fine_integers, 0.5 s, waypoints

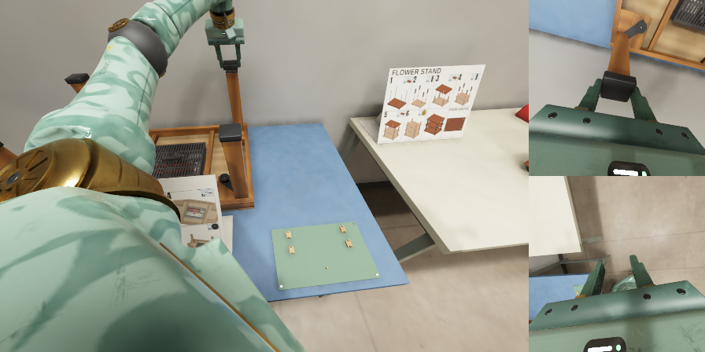R 551 -391 356, 20 -4 -98, -49 -87 -6, 45. L 557 665 328, 19 25 -95, -81 59 -1, 50. Base. Head 48 50. Camera 172 57 547, 43 48 -77, 74 -67 0
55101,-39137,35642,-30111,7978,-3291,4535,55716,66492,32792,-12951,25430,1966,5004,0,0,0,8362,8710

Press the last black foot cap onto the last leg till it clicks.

55112,-39159,35625,-30108,7978,-3285,4535,56526,67373,30985,-12961,25460,2087,4007,3,1,0,8358,8710
